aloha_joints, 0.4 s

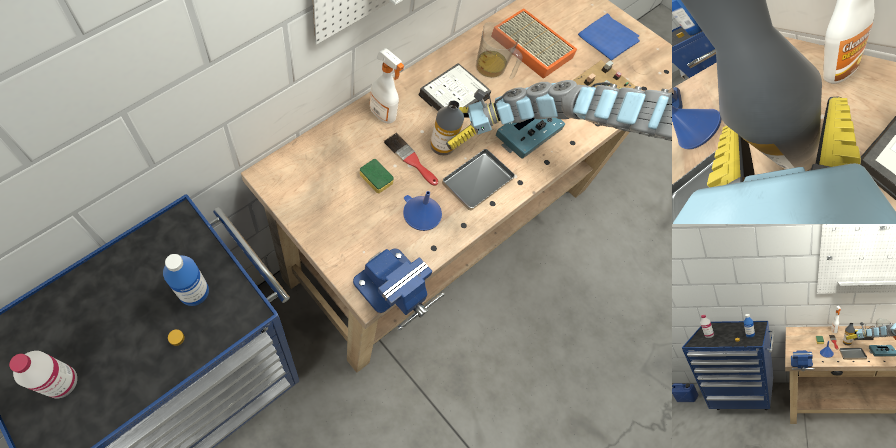R joints -18 10 22 1 -46 17 -117, 752 -170 9, 87 27 -42, 30 -95 0, 92. Torso joints 544. Base. Camera 842 905 1396, 10 -44 -89, -98 -22 -1
[-0.320, 0.175, 0.389, 0.015, -0.807, 0.299, -2.047, 1.00, 0.544, 0.000, 0.000, 0.000]

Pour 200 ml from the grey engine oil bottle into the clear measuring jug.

[-0.201, 0.161, 0.349, 0.063, -0.904, 0.276, -1.974, 1.00, 0.545, 0.000, 0.000, 0.000]
